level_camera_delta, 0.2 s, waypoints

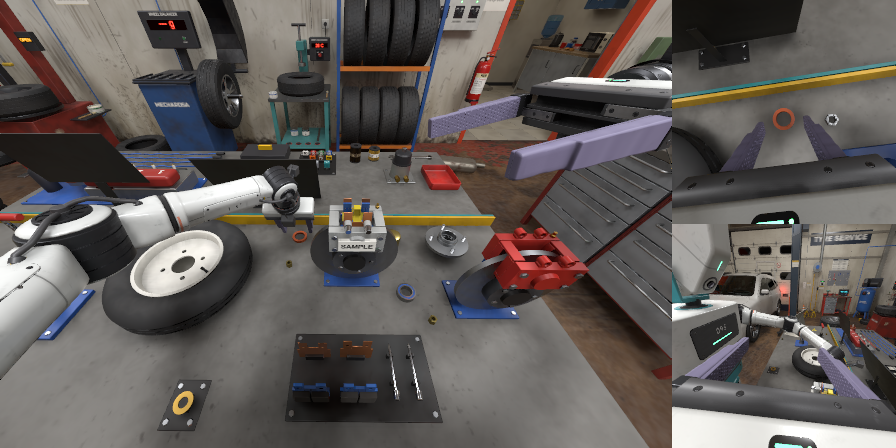R 147 99 239, -97 17 -18, -16 13 98, 128. L -123 500 517, -1 91 42, 100 1 0, 71. Base. Head 0 43. Camera 1366, 0 68 73, 100 0 0

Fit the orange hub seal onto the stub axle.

R500500500500500500500 L500516509501501499500 B500500500
